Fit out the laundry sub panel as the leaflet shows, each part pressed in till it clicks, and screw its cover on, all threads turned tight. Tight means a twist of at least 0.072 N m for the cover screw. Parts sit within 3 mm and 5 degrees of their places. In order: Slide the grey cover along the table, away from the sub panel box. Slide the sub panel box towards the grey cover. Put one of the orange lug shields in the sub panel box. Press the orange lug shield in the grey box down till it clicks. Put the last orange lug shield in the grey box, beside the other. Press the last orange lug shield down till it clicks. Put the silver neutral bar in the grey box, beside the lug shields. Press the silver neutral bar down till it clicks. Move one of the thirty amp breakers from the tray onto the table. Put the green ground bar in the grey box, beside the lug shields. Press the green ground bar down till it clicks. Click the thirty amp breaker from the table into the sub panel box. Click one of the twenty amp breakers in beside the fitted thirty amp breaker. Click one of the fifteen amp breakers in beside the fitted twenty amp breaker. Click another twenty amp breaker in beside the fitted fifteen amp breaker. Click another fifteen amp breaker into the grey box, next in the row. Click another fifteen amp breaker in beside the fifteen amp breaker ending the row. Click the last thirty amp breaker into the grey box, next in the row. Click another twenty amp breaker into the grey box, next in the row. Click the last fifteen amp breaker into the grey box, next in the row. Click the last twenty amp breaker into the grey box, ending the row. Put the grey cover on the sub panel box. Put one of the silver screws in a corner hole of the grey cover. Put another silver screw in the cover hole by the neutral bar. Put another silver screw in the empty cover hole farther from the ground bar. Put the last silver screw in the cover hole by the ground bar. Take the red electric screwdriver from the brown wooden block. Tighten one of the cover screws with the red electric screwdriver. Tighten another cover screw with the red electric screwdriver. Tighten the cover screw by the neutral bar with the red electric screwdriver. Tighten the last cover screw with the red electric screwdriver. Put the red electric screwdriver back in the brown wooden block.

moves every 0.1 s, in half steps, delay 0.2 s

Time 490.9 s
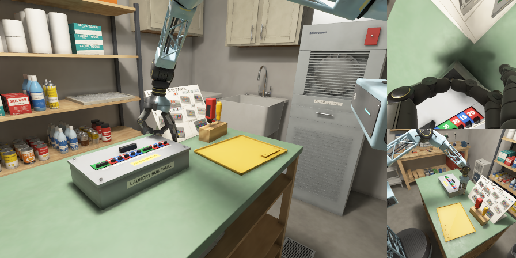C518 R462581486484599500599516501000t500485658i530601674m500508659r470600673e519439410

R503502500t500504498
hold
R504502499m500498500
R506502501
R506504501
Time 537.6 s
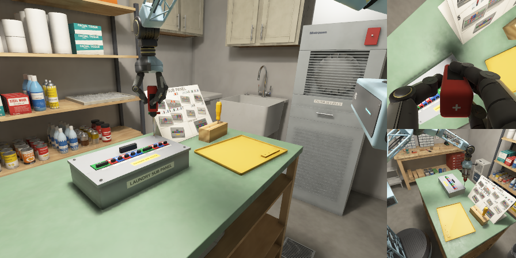C518 R461542486503600502598497519035t500474674i530505677m500532677r470501677e521427399

hold
R500514500
hold
hold
hold
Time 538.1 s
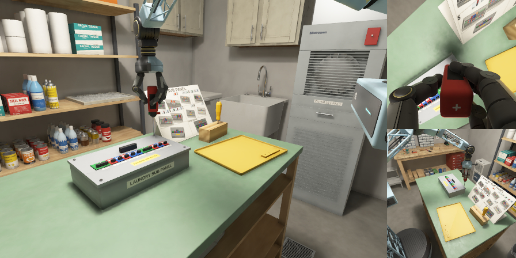C518 R461543486503600502598497519035t500474674i530505677m500532677r470501677e521427399

hold
hold
hold
hold
hold
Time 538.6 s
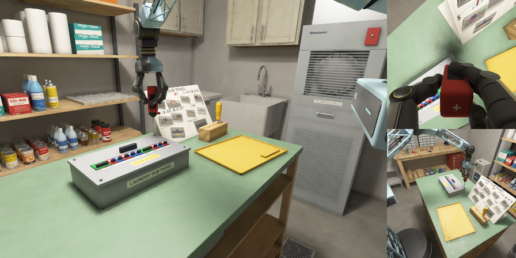C518 R461543486503600502598497519035t500474674i530505677m500532677r470501677e521427399

R502514499
hold
hold
hold
hold
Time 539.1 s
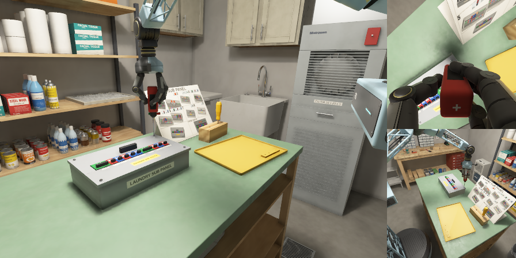C518 R461543486502600502598497519035t500474674i530504677m500532677r470501677e521427399

R500512500500500500500
hold
hold
hold
hold
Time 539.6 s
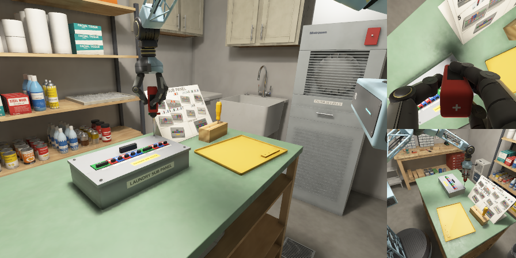C518 R461543486503600502598497520035t500474674i530504677m500532677r470501677e521427399

hold
hold
hold
R500508500500498500500
R500504500500492500500
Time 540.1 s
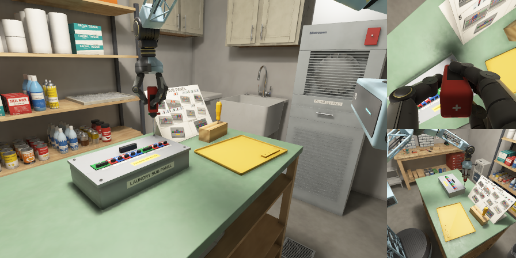C518 R461543486503600502598497522035t500474674i530504677m500533677r470501677e521427399

R502500499500490500500
R502496499500490500500
R500490500
R501484502
R501480502500500500500
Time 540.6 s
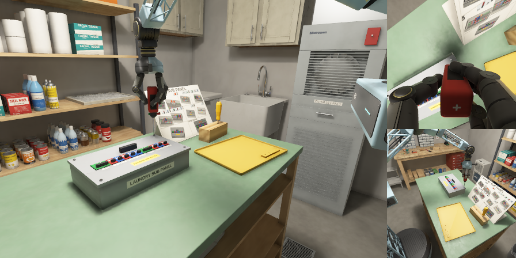C518 R461543486503600502596497529035t500474674i530505677m500533677r470501677e522426399

R500480500
R500486500
hold
hold
hold
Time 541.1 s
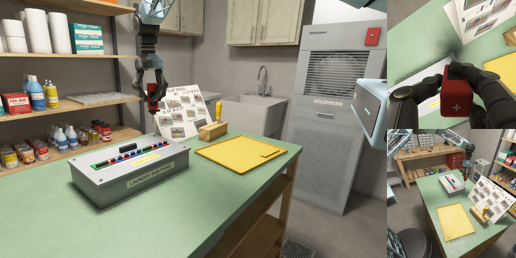C518 R461539486503600502595497530035t500474674i530505677m500533677r470501677e522424399

R509496508500504500500
R524492520500510500500
R545492536500518500500
R562496548500524500500
R578500561500532500500
R588502570500536500500
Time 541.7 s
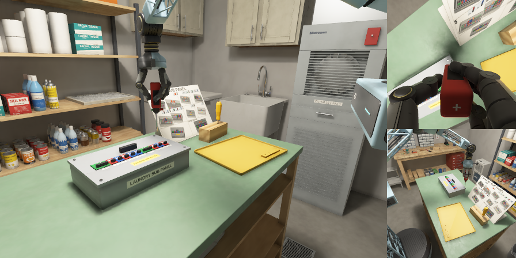C518 R467539491503600502598497521035t500474674i530505677m500533677r470501677e524423402

R595502575500538500500e515500537
R596504574500540500500
R595504572500540500500
R596504574500538500500
R596502577502538499500
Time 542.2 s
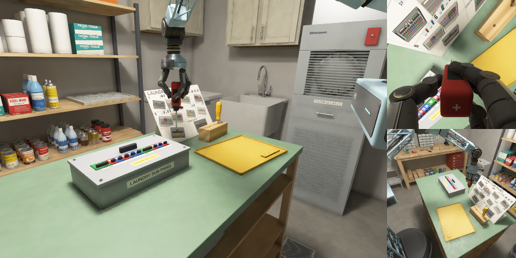C518 R492540510503600500599497485035t500474674i530505677m500533677r470501677e529422412

R595504575502540499500
R593504574502540499500
R593504574500538500500
R581502565500532500500
R564502551500526500500
